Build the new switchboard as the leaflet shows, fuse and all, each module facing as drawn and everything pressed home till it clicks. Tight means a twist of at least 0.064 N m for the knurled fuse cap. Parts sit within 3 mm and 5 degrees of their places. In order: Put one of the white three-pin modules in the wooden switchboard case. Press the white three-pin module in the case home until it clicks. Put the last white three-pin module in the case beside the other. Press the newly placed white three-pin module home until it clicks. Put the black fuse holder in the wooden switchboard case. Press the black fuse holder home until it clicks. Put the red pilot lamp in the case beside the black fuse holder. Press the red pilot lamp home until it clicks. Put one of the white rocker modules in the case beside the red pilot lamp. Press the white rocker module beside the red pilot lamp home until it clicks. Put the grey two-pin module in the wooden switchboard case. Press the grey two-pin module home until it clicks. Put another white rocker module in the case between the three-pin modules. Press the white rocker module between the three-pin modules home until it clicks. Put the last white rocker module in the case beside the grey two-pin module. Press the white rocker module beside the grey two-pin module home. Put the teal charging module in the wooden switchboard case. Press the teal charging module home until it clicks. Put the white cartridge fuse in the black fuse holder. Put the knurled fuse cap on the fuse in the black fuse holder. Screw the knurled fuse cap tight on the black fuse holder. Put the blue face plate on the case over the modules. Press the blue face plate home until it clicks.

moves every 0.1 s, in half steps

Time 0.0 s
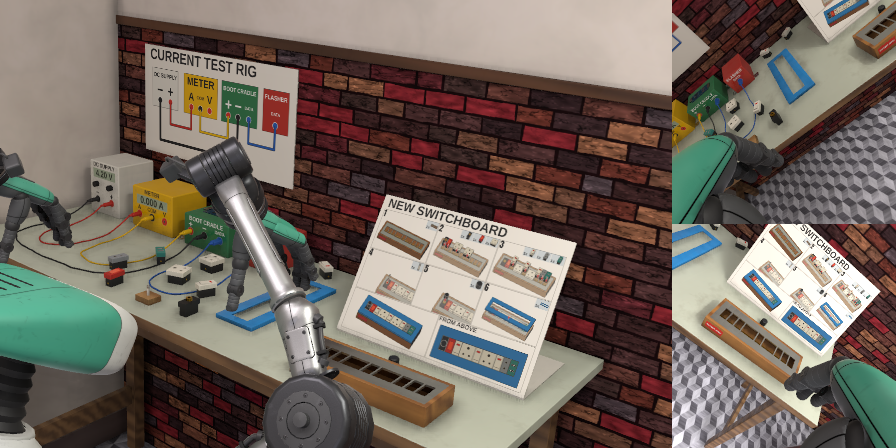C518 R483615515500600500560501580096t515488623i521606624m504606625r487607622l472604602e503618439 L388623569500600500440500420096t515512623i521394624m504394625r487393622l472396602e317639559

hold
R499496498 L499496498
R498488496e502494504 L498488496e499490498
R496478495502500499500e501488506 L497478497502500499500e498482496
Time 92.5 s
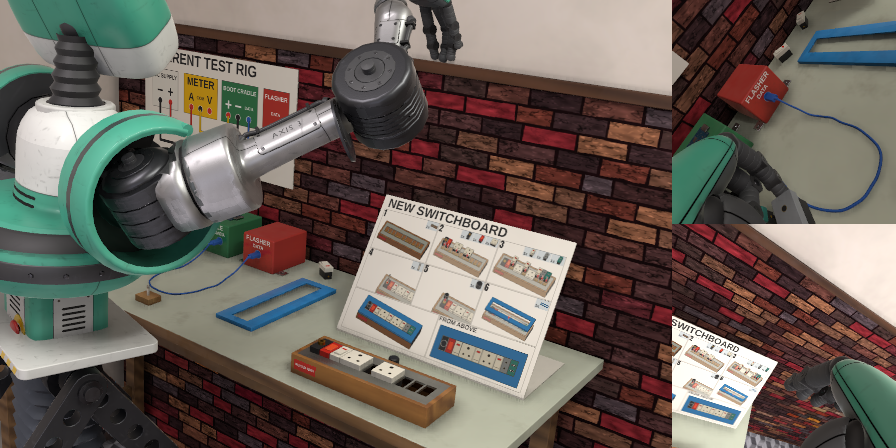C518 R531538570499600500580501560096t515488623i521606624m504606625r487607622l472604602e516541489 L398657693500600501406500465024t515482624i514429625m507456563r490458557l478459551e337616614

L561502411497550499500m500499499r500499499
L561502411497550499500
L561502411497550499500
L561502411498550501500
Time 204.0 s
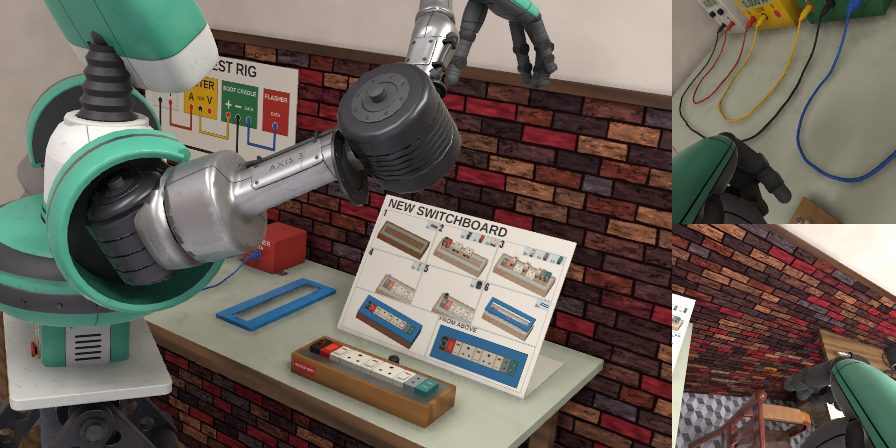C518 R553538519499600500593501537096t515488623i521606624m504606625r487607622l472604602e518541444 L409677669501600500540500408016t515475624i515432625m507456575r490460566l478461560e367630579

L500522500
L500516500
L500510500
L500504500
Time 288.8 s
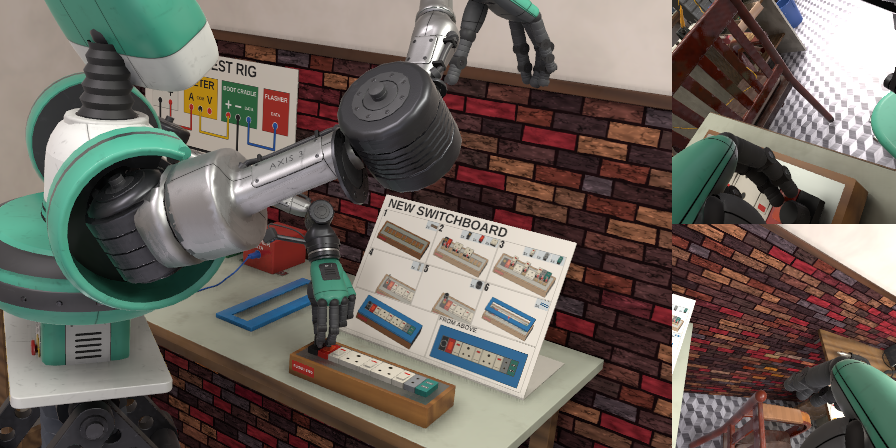C518 R553538519499600500593501537096t515488623i521606624m504606625r487607622l472604602e518541444 L505672602500600500462500592030t514476624i523431625m507430626r490460566l479461560e421592633

L499498498499450498500
L499500498499478498500
hold
L500500500502498499500
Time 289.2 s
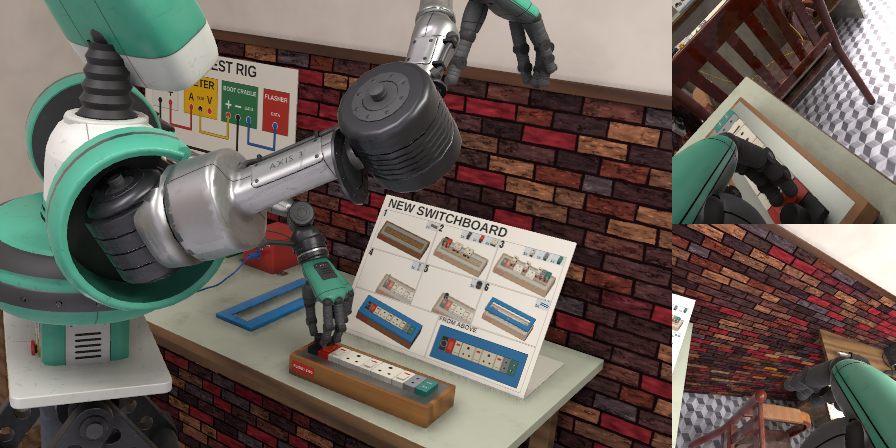C518 R553538519499600500593501537096t515488623i521606624m504606625r487607622l472604602e518541444 L505672602500600499441501581030t514476624i523431625m507430626r490460566l479461560e416591634

hold
L500500500500500500500
hold
Lm500502499
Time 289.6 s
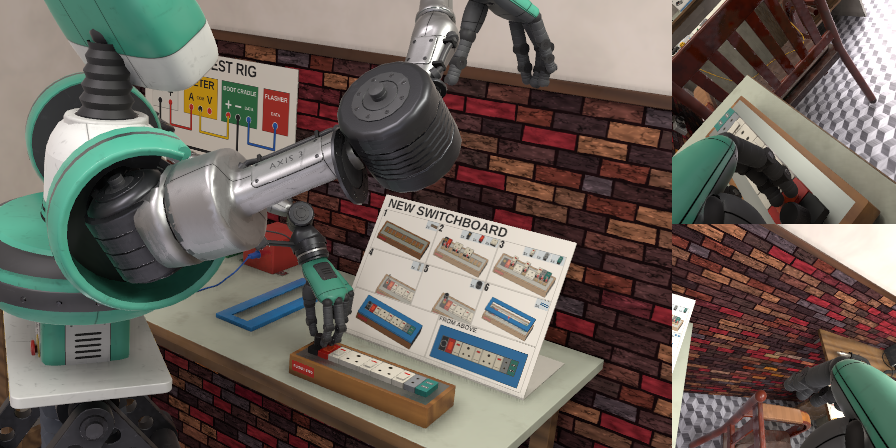C518 R553538519499600500593501537096t515488623i521606624m504606625r487607622l472604602e518541444 L505672602501600500441501581030t514476624i523431625m507430626r490460566l479461560e416591634

L499498498t501496500i500504500m500506499
Lm500505500
L499498498i500504500m500504500
Lt500497500i500504500m500504500
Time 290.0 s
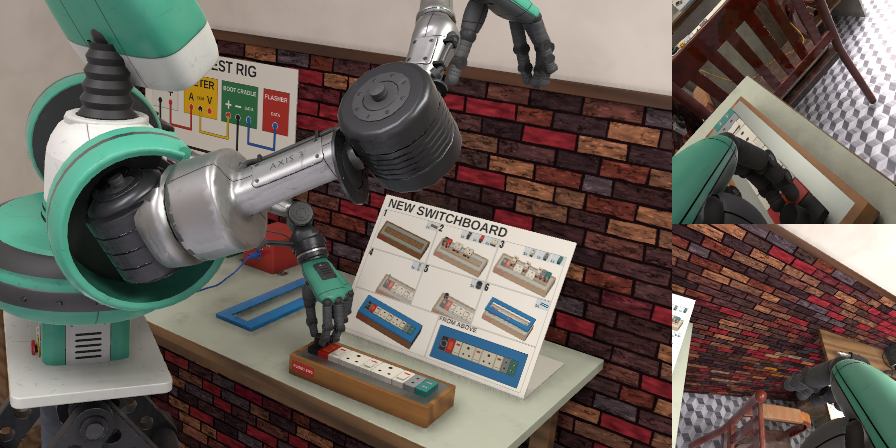C518 R553538519499600500593501537096t515488623i521606624m504606625r487607622l472604602e518541444 L505672602501600500441501581022t515472624i523435625m506436625r490460566l479461560e416590634

Li500504500m500505500
Lt500497500i500504500m500504500
Lt500497500i500504500m500505500
L500500500500502500500t500497500i500505500m500499500
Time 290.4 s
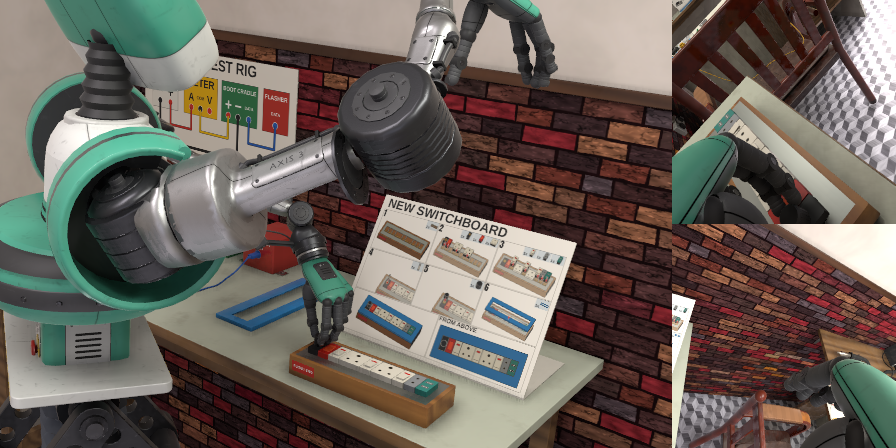C518 R553538519499600500593501537096t515488623i521606624m504606625r487607622l472604602e518541444 L505672602501600500441501581015t515470624i524439626m507440626r490460566l479461560e416590634

L500500500500520500500t500497499i500501499m500502499
L500500500500546500500t501491497i499503498m499505497r500500497l501499498
L500500500500574500500t501488497i499505498m499506498e556512489
L502500499500596500500t501491498i499505499r500500497l501500497
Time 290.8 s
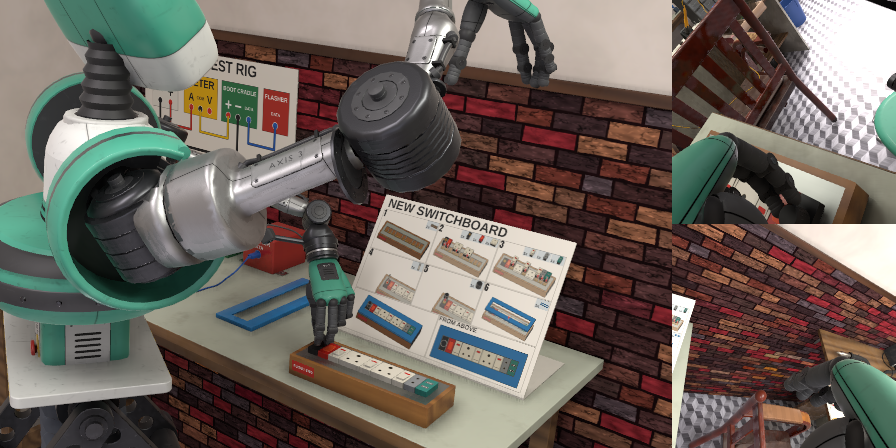C518 R553538519500600500593501537096t515488623i521606624m504606625r487607622l472604602e518541444 L505672602501600500478500598013t516468624i524439625m506441625r490460564l479460558e423592633

L502500499500606500500t500491498r500500497l500500497
L500500497500606500500t499489497i499507498m500505498r500500497
L499500498500588500500t497487496i499508497r500500497l500500498
L499500498501564502500r500500497l501499498e553498476
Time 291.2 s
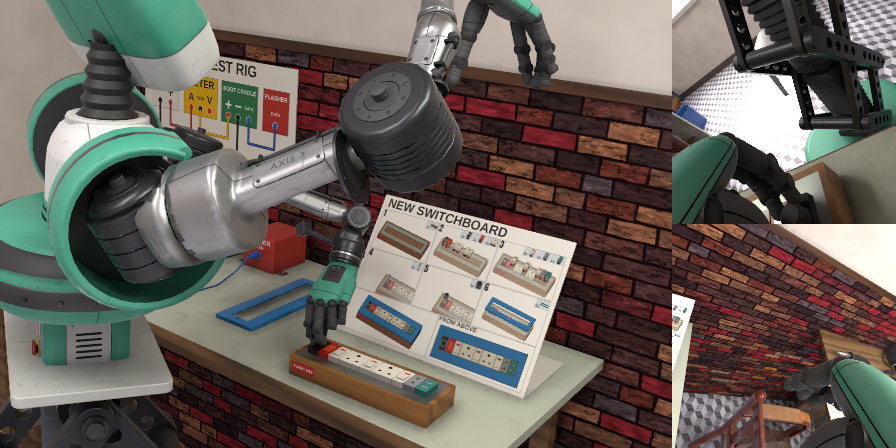C518 R553538519499600500593501537096t515488623i521606624m504606625r487607622l472604602e518541444 L505672602501600499546501589012t519468624i524439625m505443624r490460560l479460555e440596627

L497500500501548502500l501499498
L497500500501542502500t495487495r500499497l500499498
L499500498503534500500l500500498
L500500500502524499500
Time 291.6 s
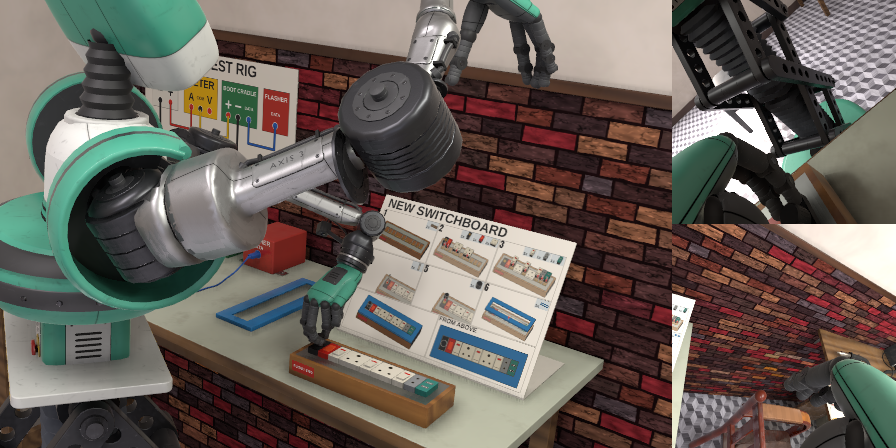C518 R553538519499600500593501537096t515488623i521606624m504606625r487607622l472604602e518541444 L505672601500600500567500574012t519468624i524440625m505443624r490459557l479459552e447596624

L498500501500516500500t494487496r499499499l500499499
L498500501500514500500
L500500500500496500500t492488496r500499499l500499499
hold
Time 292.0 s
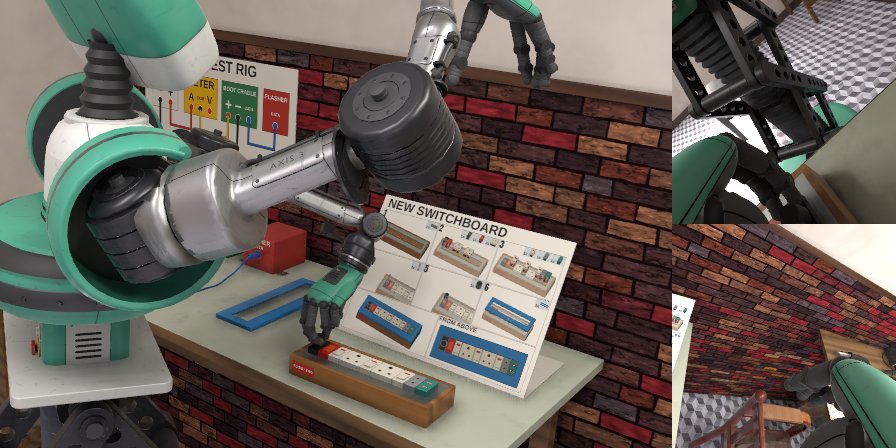C518 R553538519499600500593501537096t515488623i521606624m504606625r487607622l472604602e518541444 L505672602500600499572500570012t519468624i524439625m505443624r490458556l478458551e448596623

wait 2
Lt491488496r499499500
Lt495493498i499505499m501502499r500499500
Lt499499500i500501500m500501500r501500500
Lt500501500i500499500m500499500r500501500
Lt500501500i500499500m500498500
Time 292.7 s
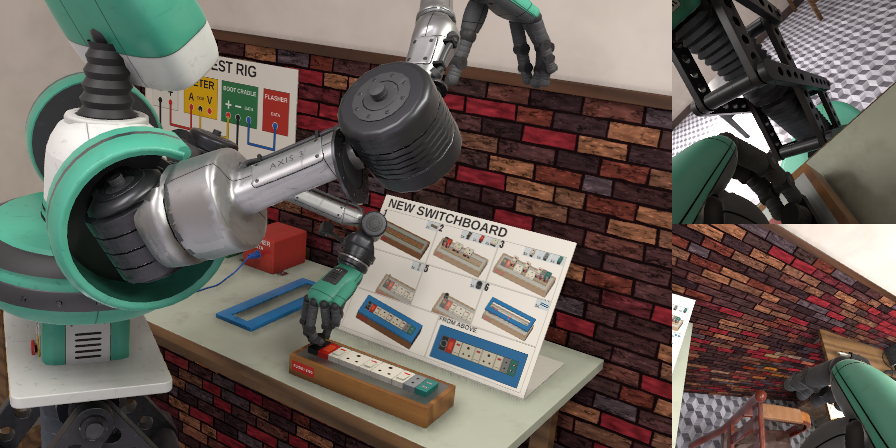C518 R553538519499600500593501537096t515488623i521606624m504606625r487607622l472604602e518541444 L505672601500600499570500571015t519470624i524438625m505442625r490458556l478458551e447596623

Lt500502500i500498500m500497500
Lt500502500i500497500m500497500
Lt499507500i500493500m500489500r500501502l500501502
Lt498506500r500501503l500501503
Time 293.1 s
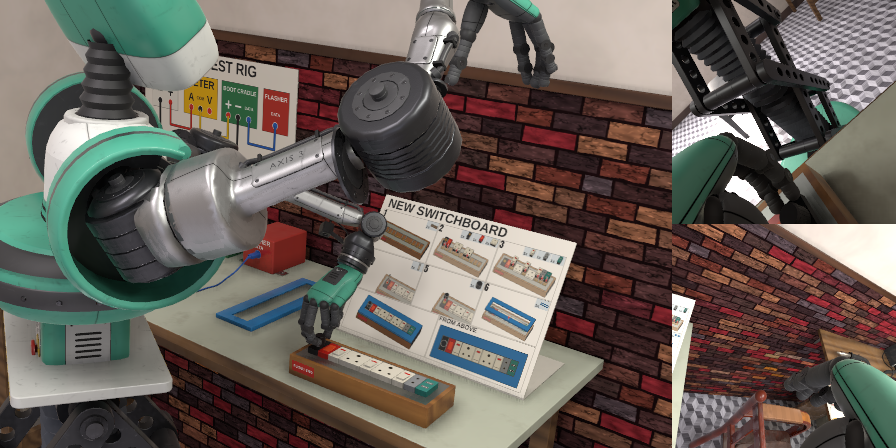C518 R553538519499600500593501537096t515488623i521606624m504606625r487607622l472604602e518541444 L505672602500600499570500571026t518474624i524432625m506434625r490459557l478459552e447596623

Lt497504500m501493501r500501507l501502506
Ll500501504
hold
Lr500500502l500500502
L500496500r500500502
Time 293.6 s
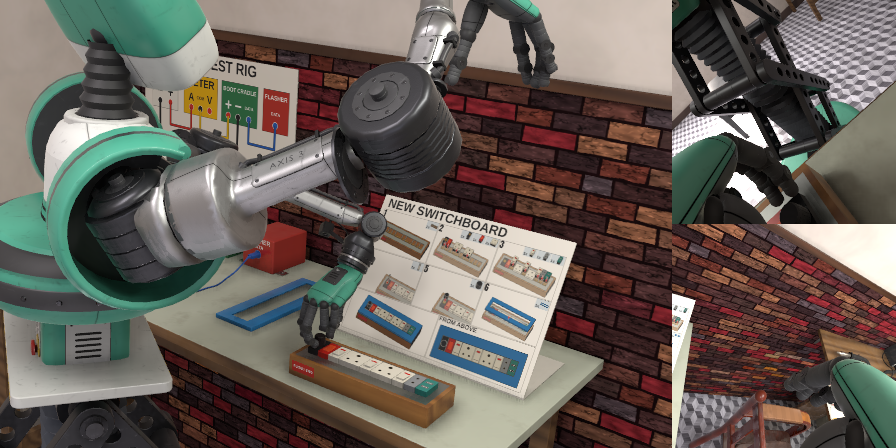C518 R553538519499600500593501537096t515488623i521606624m504606625r487607622l472604602e518541444 L505672602500600499570500571032t516477624i524430626m506430625r490460563l478460557e447596623

L500494500r500500502
L500488500r500500502l501500501
L499478498
L497470500l500500501
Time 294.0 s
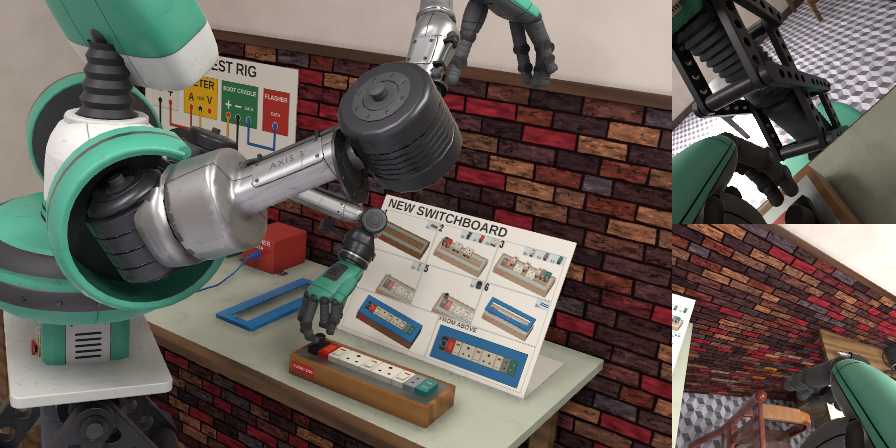C518 R553538519499600500593501537096t515488623i521606624m504606625r487607622l472604602e518541444 L505669601500600499570500571032t516477624i524430626m506430625r490460566l479461559e447595624

L498470501
L500476500
L500486500
hold
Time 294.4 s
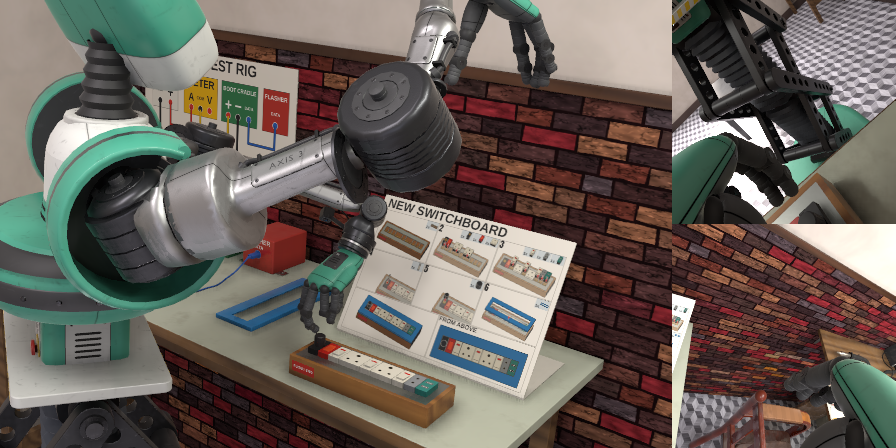C518 R553538519499600500593501537096t515488623i521606624m504606625r487607622l472604602e518541444 L505664602500600499570500571032t516477624i524430626m506430625r490460566l478461559e446593625

hold
L500466500t499502500i500498500m500498500
L499438498503500500500t499505500i500495500m500495500
L499452498
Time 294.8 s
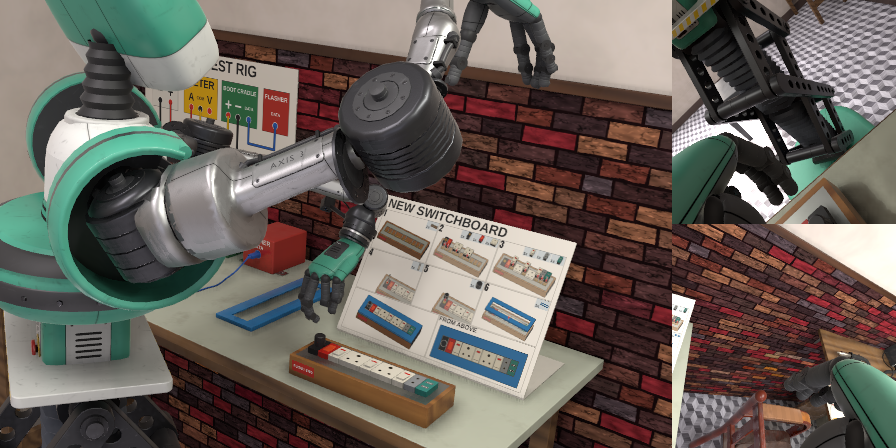C518 R553538519499600500593501537096t515488623i521606624m504606625r487607622l472604602e518541444 L505659602500600499570500571034t515478624i524429626m506429626r490460566l478461559e445591626

hold
hold
hold
hold
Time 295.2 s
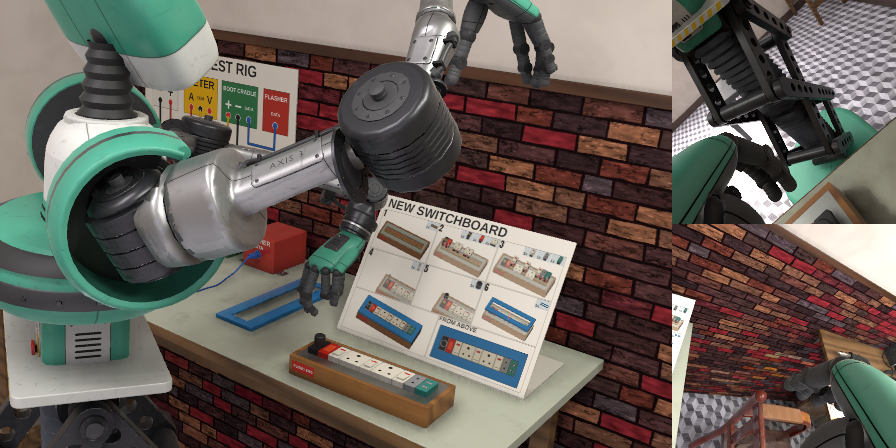C518 R553538519499600500593501537096t515488623i521606624m504606625r487607622l472604602e518541444 L505656601500600500570500571041t515482624i524425626m507425626r490460566l478461559e445590626

hold
hold
L498498501501498502500
L498498504504494502500
L498498510508490504500
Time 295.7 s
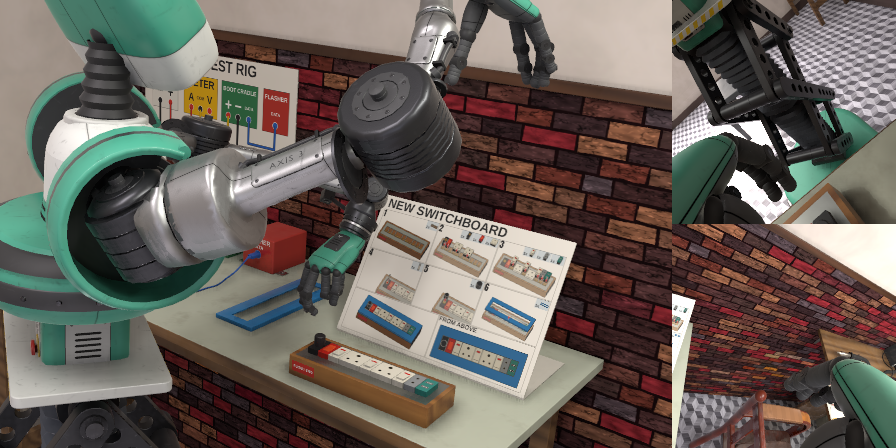C518 R553538519499600500593501537096t515488623i521606624m504606625r487607622l472604602e518541444 L504656602499600501570500572041t515482624i524425626m507425626r490460566l478461559e445590626

L496496514512486508500
L495494515516482510500
L493494516519478510500
L491494521520474512500
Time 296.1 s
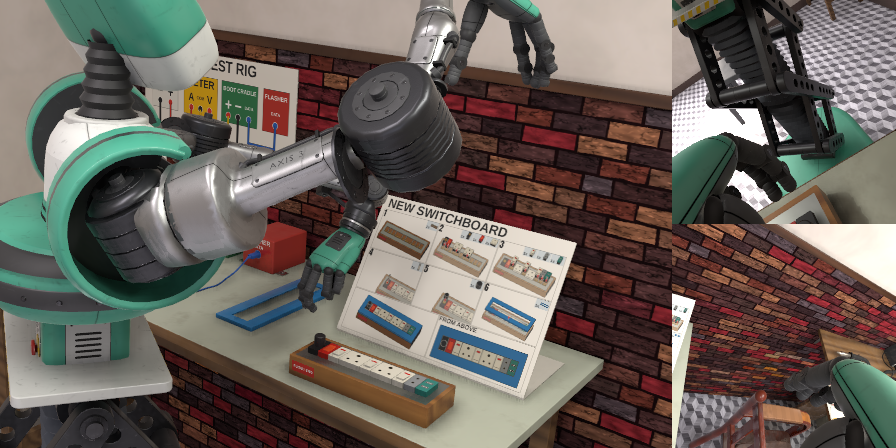C518 R553538519499600500593501537096t515488623i521606624m504606625r487607622l472604602e518541444 L503655606492599512559495581041t515482624i524425626m507425626r490460566l478461559e444589627

L489492525524468513500e498486504
L489490528529464515500
L488488529531460515500
L486488530534456516500
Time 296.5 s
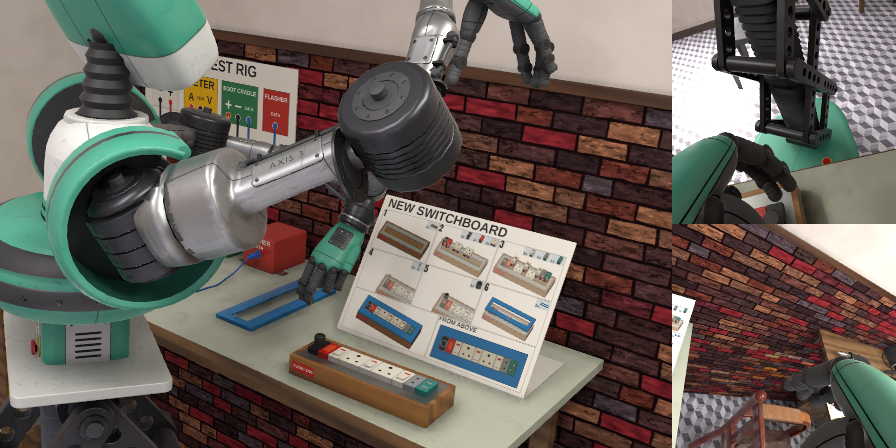C518 R553538519499600500593501537096t515488623i521606624m504606625r487607622l472604602e518541444 L500653612475593527537483591041t515482624i524425626m507425626r490460566l478461559e444587627

L486486530537454516500
L485484529539450514500
L485482529541446515500
L486482530541442515500
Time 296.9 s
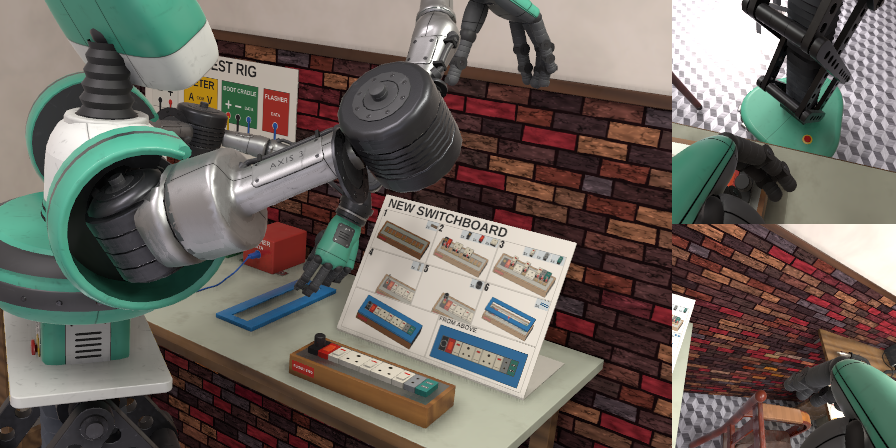C518 R553538519499600500593501537096t515488623i521606624m504606625r487607622l472604602e518541444 L496649619452579539506459591041t515482624i524425626m507425626r490460566l478461559e442585629

L486482530544438515500
L485482529546434514500
L486482527549432511500e492480506
L489482528550430510500
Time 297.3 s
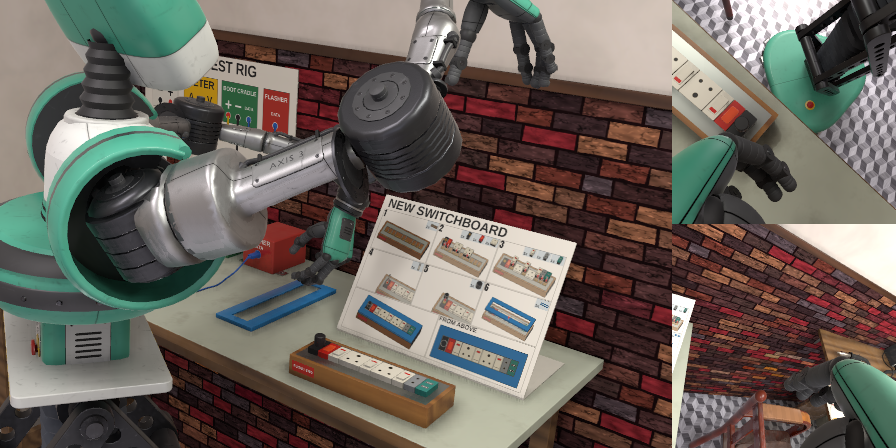C518 R553538519499600500593501537096t515488623i521606624m504606625r487607622l472604602e518541444 L492645624430563534476434571041t515482624i524425626m507425626r490460566l478461559e441582630

L492482525549428508500
L492484525549426505500
L494486526551426504500
L496488527552426503500e488482505
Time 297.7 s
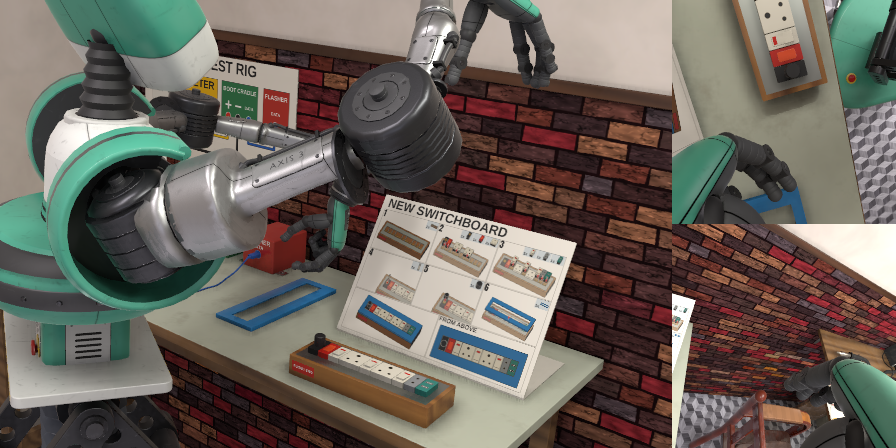C518 R553538519499600500593501537096t515488623i521606624m504606625r487607622l472604602e518541444 L489640630413548507453413515041t515482624i524425626m506425626r490460566l478461559e438579631

L499488530552424500500e491480505
L500488531551424498500e493484504
L502490533550426497500e490488503
L503492534550426494500e490486503
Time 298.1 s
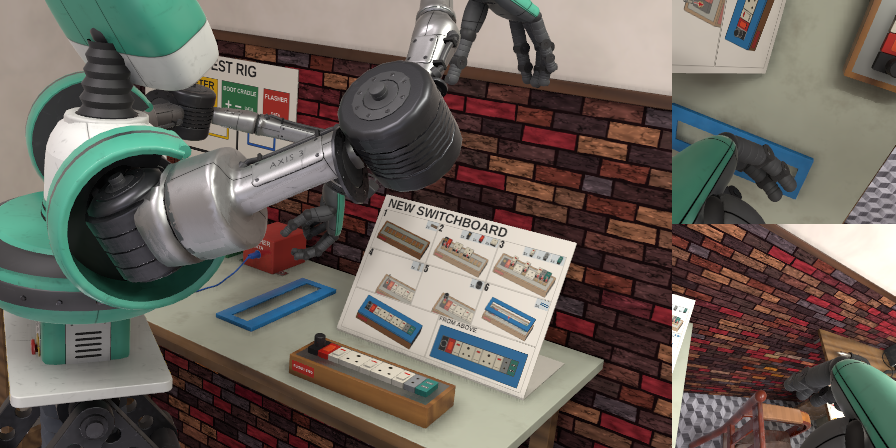C518 R553537519500600500593500537096t515488623i521606624m504606625r487607622l472604602e518541444 L490638635418552477461419456041t515482624i524425626m506425626r490460566l478461559e436575632

L503494537550426491500e488488505
L504490539549430490500e488488505
L504492541546432490500e487490503
L502490543545434488500e490492503
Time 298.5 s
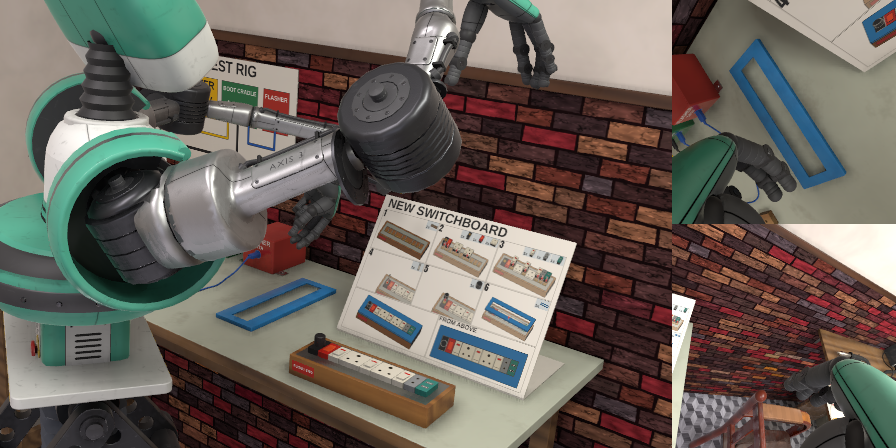C518 R553538519499600500593501537096t515488623i521606624m504606625r487607622l472604602e518541444 L491637643439569460491444418041t515482624i524425626m506425626r490460566l478461559e434573632

L501488544545436488500e491488502
L499490543544438487500
L499488543541442486500
L498488541538446486500
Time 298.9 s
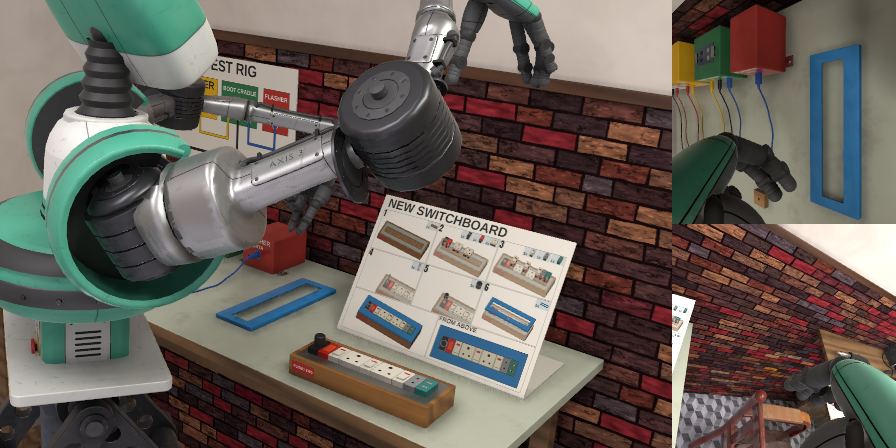C518 R553538519499600500593501537096t515488623i521606624m504606625r487607622l472604602e518541444 L492635653465586463529472408042t515482624i524425626m506425626r490460566l478461559e432572633

L497486539538450486500e491488502
L496486538535454486500
L496486535531458487500
L493488532527462488500
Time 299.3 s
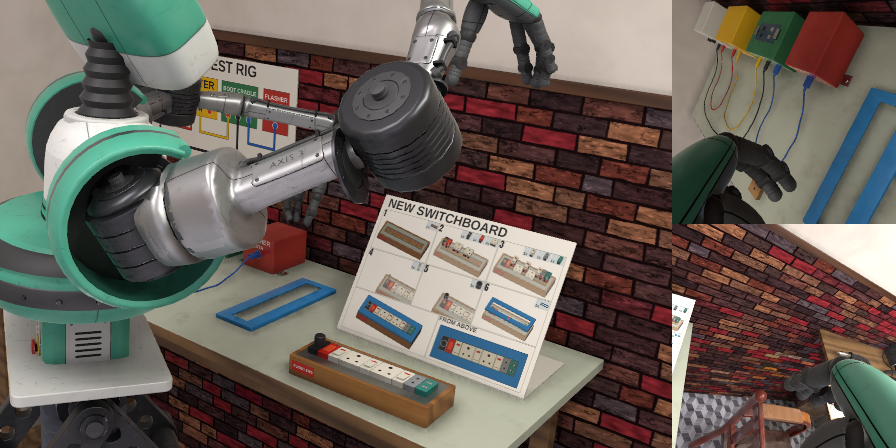C518 R553538519499600500593501537096t515488623i521606624m504606625r487607622l472604602e518541444 L492633661483596476554489417042t515482624i524425626m506425626r490460566l478461559e430570633

L492488528525466489500
L494488524522470489500e497490503
L494488521519474492500
L496490517516480494500
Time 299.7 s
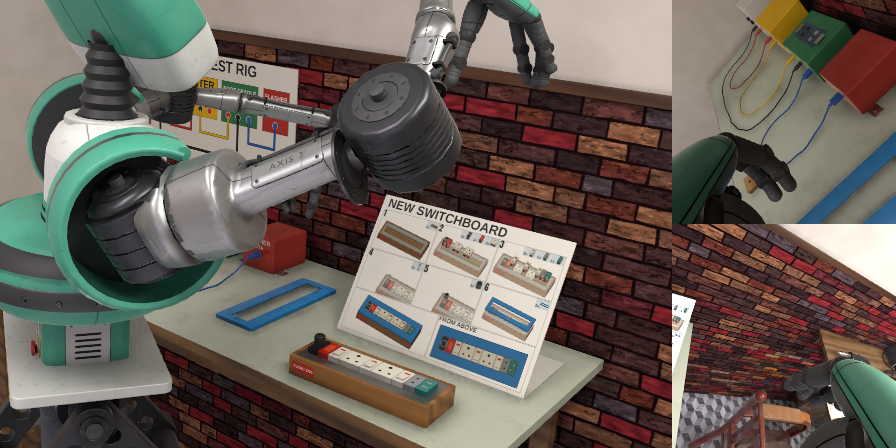C518 R553538519499600500593501537096t515488623i521606624m504606625r487607622l472604602e518541444 L490631668496600493574498433042t515482624i524425626m506425626r490460566l478461559e429569634

L496492514513484494500
L496494511509488495500
hold
L498498501502498499500
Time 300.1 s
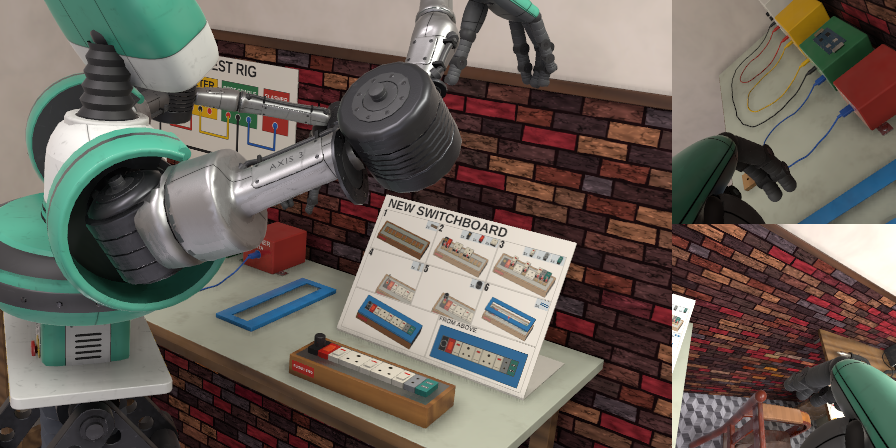C518 R553538519499600500593501537096t515488623i521606624m504606625r487607622l472604602e518541444 L490629671500600499580500440042t515482624i524425626m506425626r490460566l478461559e428569634

hold
hold
hold
Lt500502501i499496501m500502499
Lt500510502i497487502m499516490
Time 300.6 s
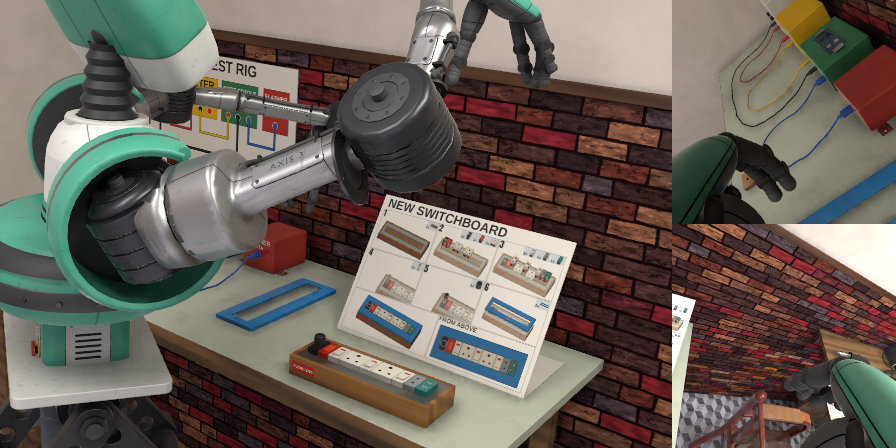C518 R553538519499600500593501537096t515488623i521606624m504606625r487607622l472604602e518541444 L490629671500600500580500440042t515482624i524424626m506425625r490460566l478461559e428569634

Lt500521501i495477500m499526474
Lt501525498i495476497m500527460
Lt501520497i494483496m502514463
Lm501505480
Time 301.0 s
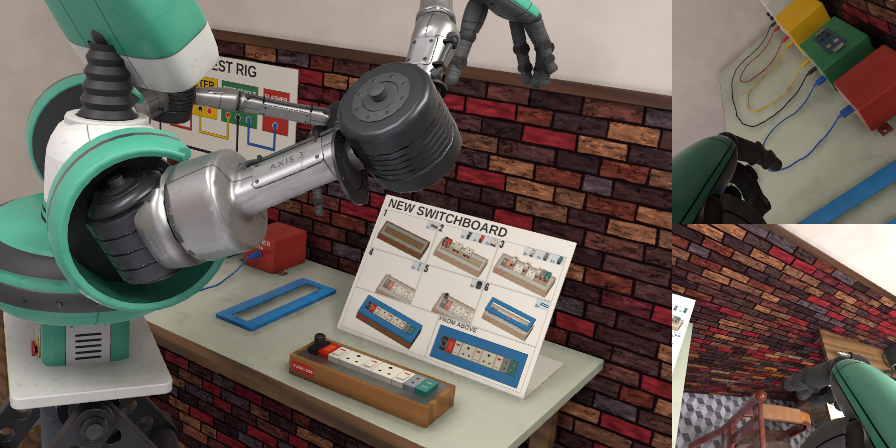C518 R553538519499600500593501537096t515488623i521606624m504606625r487607622l472604602e518541444 L490629671500600500580500440069t515510624i517395624m506456580r490460566l478461559e428569634

Lm500502493
Lm500500496
hold
hold
hold
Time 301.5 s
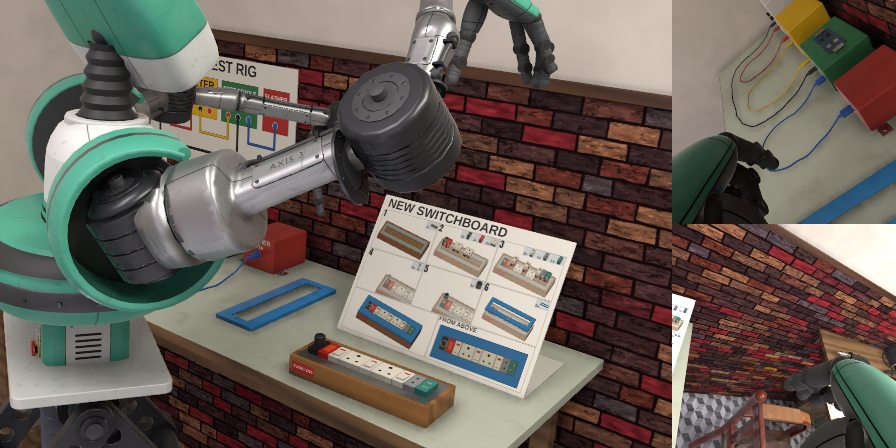C518 R553538519499600500593501537096t515488623i521606624m504606625r487607622l472604602e518541444 L490629671500600500580500440072t515512623i515394623m506456575r490460566l478461559e428569634

L500528500t500497501i500510502
L500560500t500491502i500515502
L500586500t500489501i500517496
L500598500t500489500i500512490
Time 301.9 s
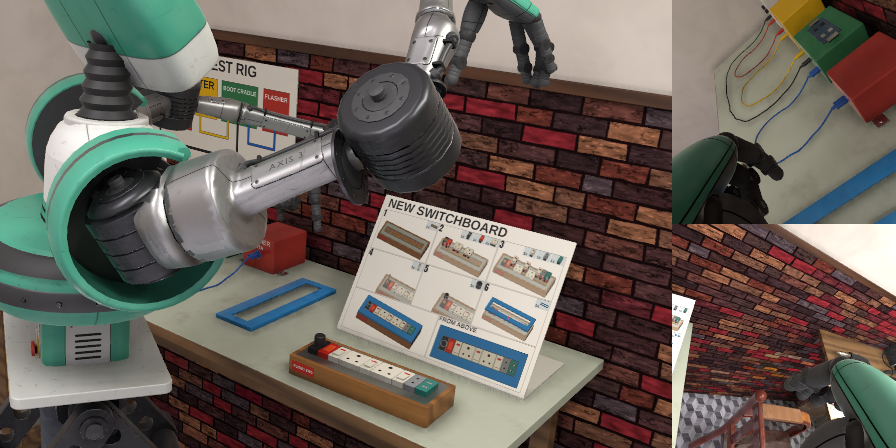C518 R553538519499600500593501537096t515488623i521606624m504606625r487607622l472604602e518541444 L490640670500600500580500440056t516504625i515410625m506456575r490460566l478461559e430573634

L500602500t499491497i500511483e523530493
L502598499t500490492i501510487e529532491
L499590498t500488485i500504493e526532491
L499584498t501490485i501503498
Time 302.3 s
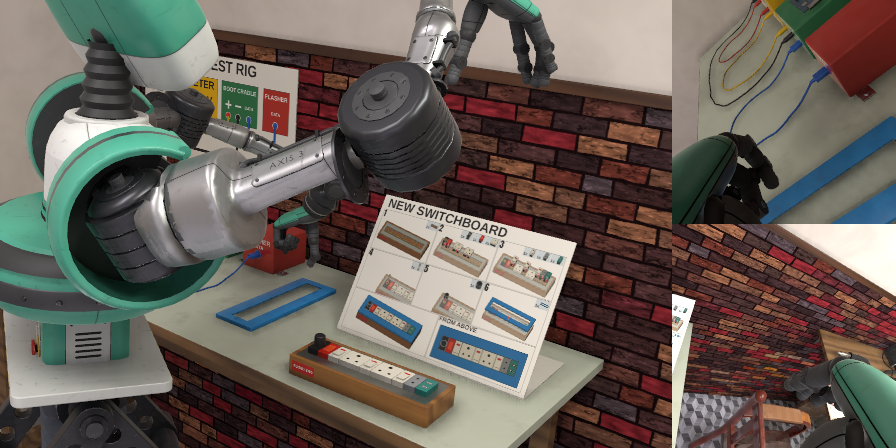C518 R553538519499600500593501537096t515488623i521606624m504606625r487607622l472604602e518541444 L490660670500600500580500440037t516492619i516423608m506456575r490460566l478461559e435580632

L500574500t500494495i500502500
L500566500t499499504i501505499m500500498r500500498l501500499
L498554501501498502500t500498497i500501500m500500499r499500500l501500500
L497540500t499499498i500501500r500500499
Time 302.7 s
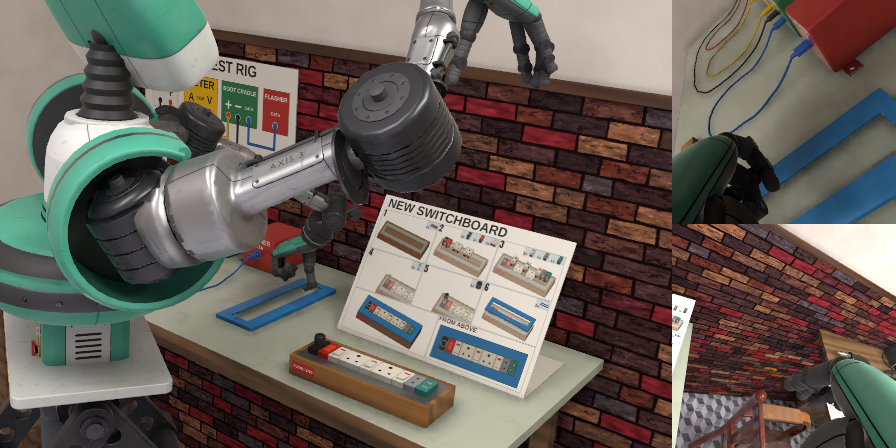C518 R553538519499600500593501537096t515488623i521606624m504606625r487607622l472604602e518541444 L490676670500600499580500440028t516485612i517427607m506456574r490460565l479461559e440587629

L499520498502500499500t500495496i500504499m500500498r500500498l500500499
L500504500t500499498i500498501m500500501r500500501l500500501
Lt500501499i500499500r500500501l500500501
Lt501501499i500496501
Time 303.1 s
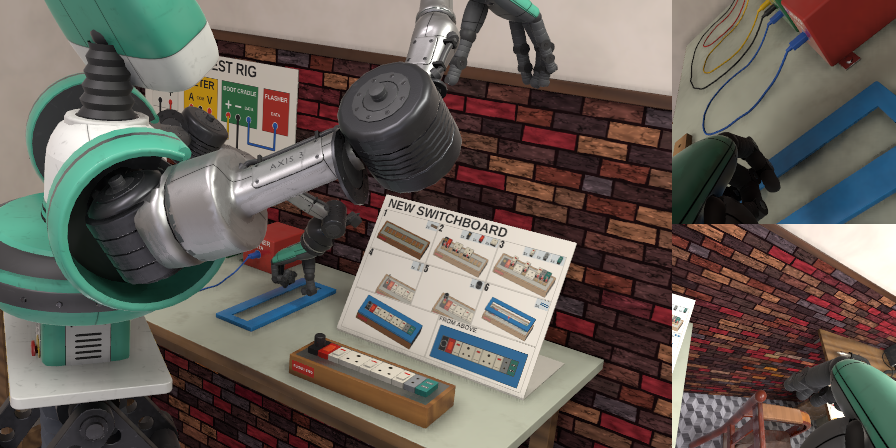C518 R553538519499600500593501537096t515488623i521606624m504606625r487607622l472604602e518541444 L490679670500600500580500440025t516482607i517426608m506456574r490460566l479461559e441588628

L500502500
L497514497
L498526494498502501500
L498530494
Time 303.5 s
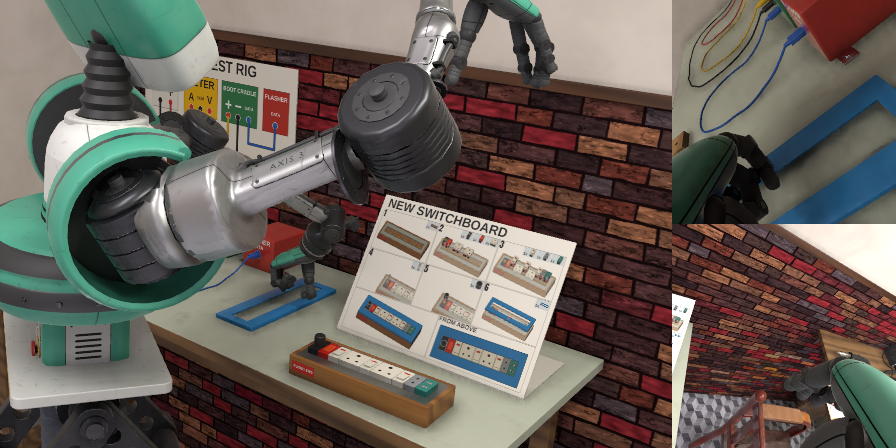C518 R553538519499600500593501537096t515488623i521606624m504606625r487607622l472604602e518541444 L490682670500600500580500440026t517482607i517424608m506456574r490460566l479461560e442590628

L499528496
L499522498
L500514500
hold
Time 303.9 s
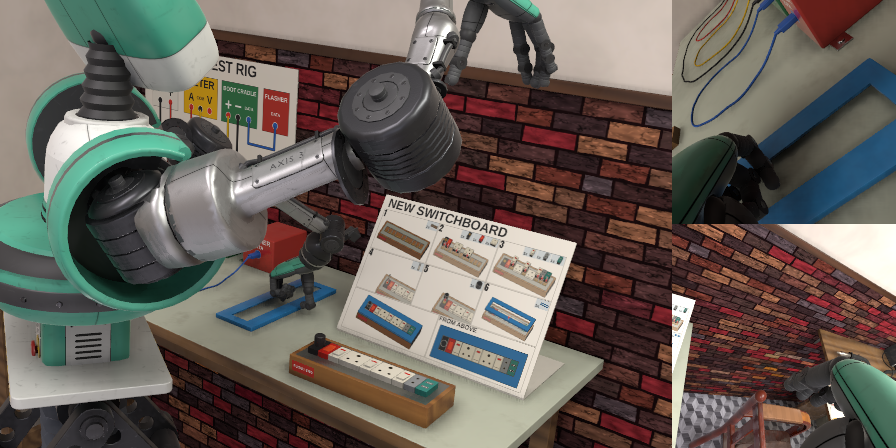C518 R553538519499600500593501537096t515488623i521606624m504606625r487607622l472604602e518541444 L489687669499600500580500439026t517482607i517424608m506456574r490460566l479461560e444593626

hold
hold
L499502498502500499500
L499506498500500497500
L499508498
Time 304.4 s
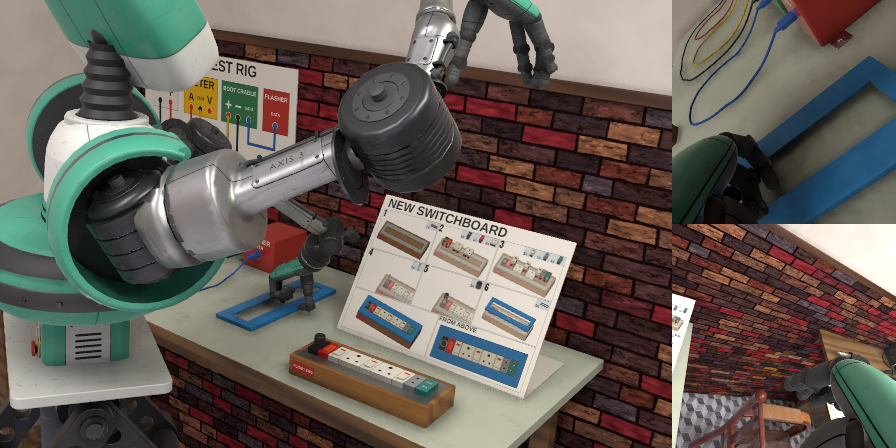C518 R553538519499600500593501537096t515488623i521606624m504606625r487607622l472604602e518541444 L489688669500600500580500439026t517482607i517424608m506456574r490460566l479461560e443593626

L500508500
L500508500
L500508500
L499508498
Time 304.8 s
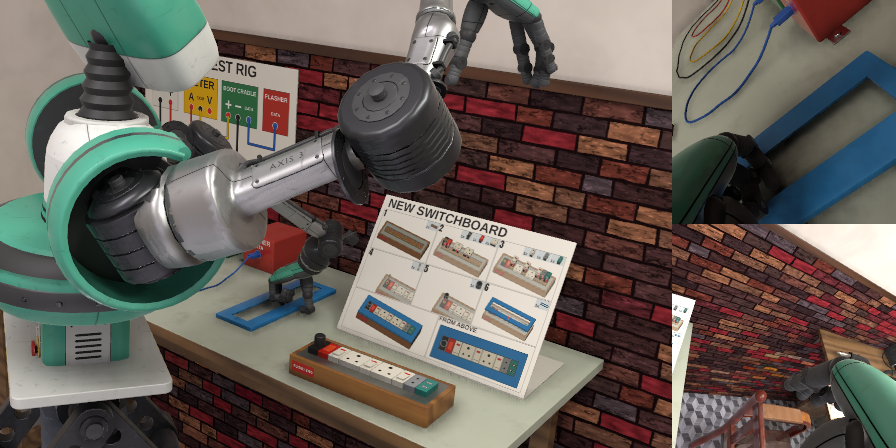C518 R553538519499600500593501537096t515488623i521606624m504606625r487607622l472604602e518541444 L489690669501600500580499440026t517482607i517425607m506456574r490460566l479461560e444594626

L500500500
L500498500i499500501
hold
Li499500500
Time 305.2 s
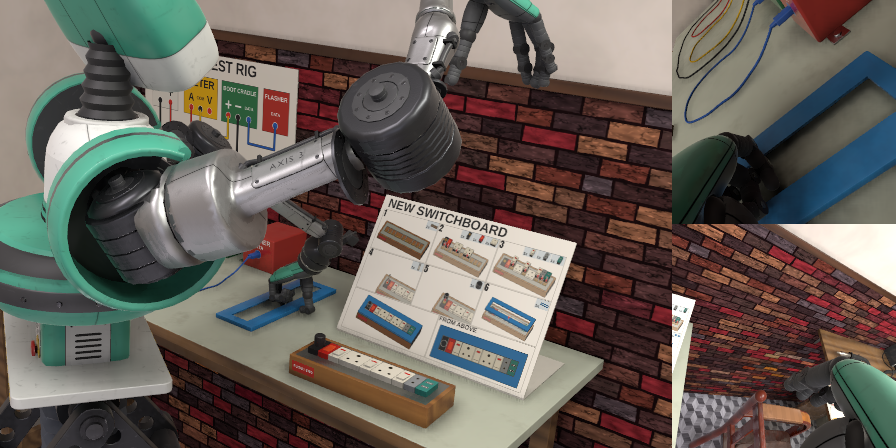C518 R553538519499600500593501537096t515488623i521606624m504606625r487607622l472604602e518541444 L489690669501600500580499439026t517482607i516425608m506456574r490460566l479461560e444594626

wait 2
Lt500499500i500501500
Lt500495500i500505500
Li501505500
Li501505500
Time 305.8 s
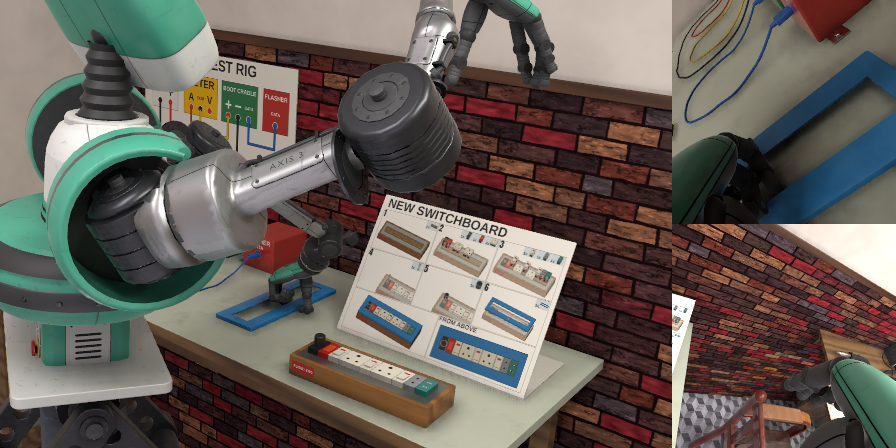C518 R553538519499600500593501537096t515488623i521606624m504606625r487607622l472604602e518541444 L489690669501600500580499439021t517478607i517429608m506456574r490460566l479461560e444594626

Li501505500
Li500505500
Lt500497499i500505500
Lt501496499i501505500
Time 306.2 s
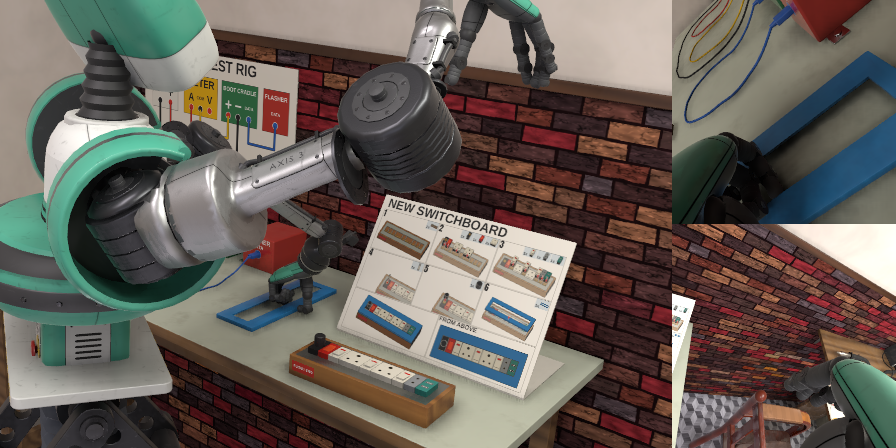C518 R553538519499600500593501537096t515488623i521606624m504606625r487607622l472604602e518541444 L489690669501600500580499439015t517475606i517434608m506456574r490460566l479461560e444594626

Lt501496500i500501500
Lt500499499i500503498
L500502500t500495498i501506497m500500497r500500497l500500498
Lt500492497i502510496
Li501509496m500500497r500500497l501500497
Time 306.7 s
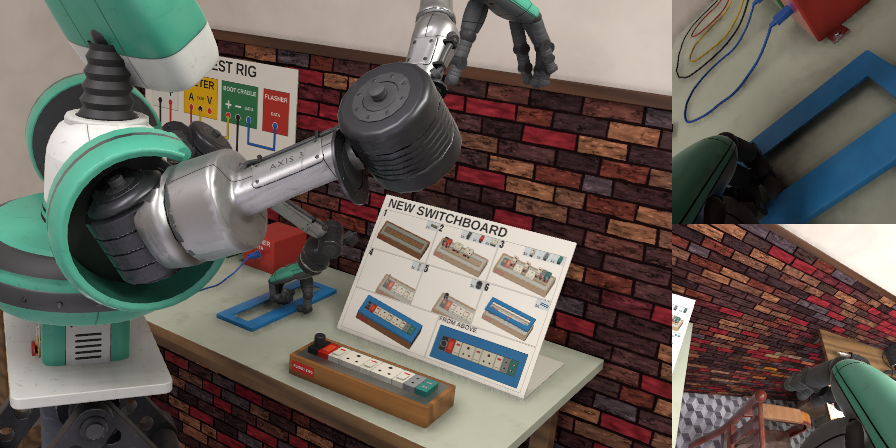C518 R553538519499600500593501537096t515488623i521606624m504606625r487607622l472604602e518541444 L489690669501600500580499439013t517474606i518435607m506456572r490460563l478461558e444595626

L500502500t501491497i502510496m500500497r500500497
Lm500500497r500500497l501499498
Lm500500497r500500497l500500498
hold
Li501510496m500500497r500499497l500500498
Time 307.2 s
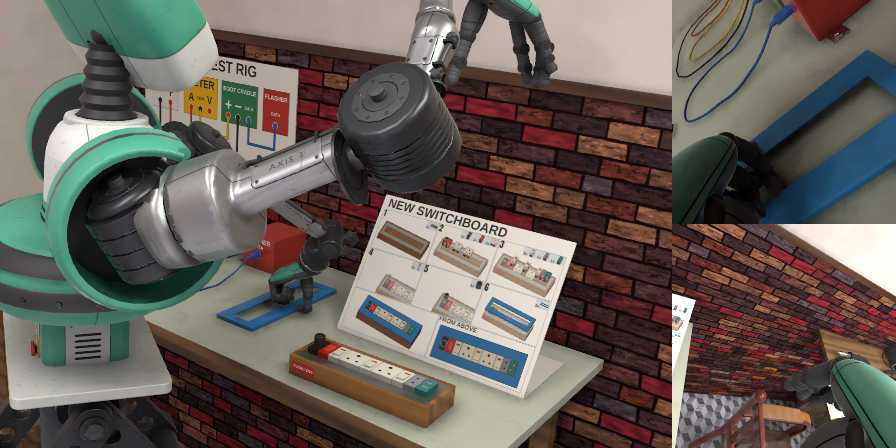C518 R553538519499600500593501537096t515488623i521606624m504606625r487607622l472604602e518541444 L489690669501600500580499440012t517473607i518435607m506456568r490460560l479460555e444595626

hold
Lm500500497r500499498l500499498
hold
Lm500499498r500499498l500499498
